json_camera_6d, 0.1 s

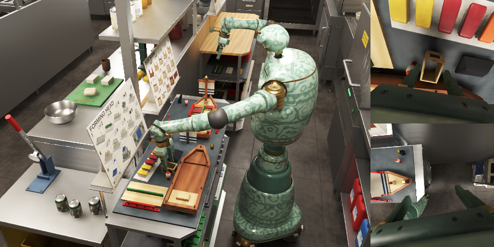R 216 -459 2251, -24 79 57, 8 -57 82, 110. L -83 202 1718, 19 84 50, 39 -53 75, 58. Base. Camera 2081, -2 -82 -57
{"right": {"position": [0.216, -0.459, 2.251], "rotation": [-0.968, -0.240, -0.072, 0.080, -0.569, 0.818], "gripper": 0.110}, "left": {"position": [-0.083, 0.202, 1.718], "rotation": [-0.901, -0.054, 0.431, 0.391, -0.535, 0.749], "gripper": 0.058}, "base": [0.000, 0.000, 0.000]}

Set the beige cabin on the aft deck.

{"right": {"position": [0.216, -0.459, 2.251], "rotation": [-0.968, -0.240, -0.072, 0.081, -0.569, 0.818], "gripper": 0.110}, "left": {"position": [-0.081, 0.214, 1.725], "rotation": [-0.900, -0.056, 0.431, 0.392, -0.534, 0.749], "gripper": 0.058}, "base": [0.000, 0.000, 0.000]}
